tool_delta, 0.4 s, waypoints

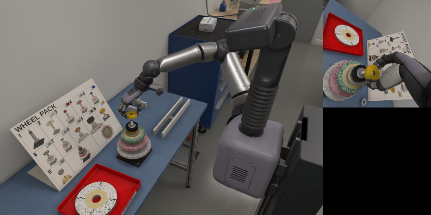R -122 579 754, 0 100 1, -92 0 -40, 37, tips 13 15 104, 20 64 105, 5 65 105, -9 36 47. Base. Camera 806, 0 59 81, 100 0 0

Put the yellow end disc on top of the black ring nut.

R508505503500500500485t501512498i499494499m500494499r500500500 B500500500
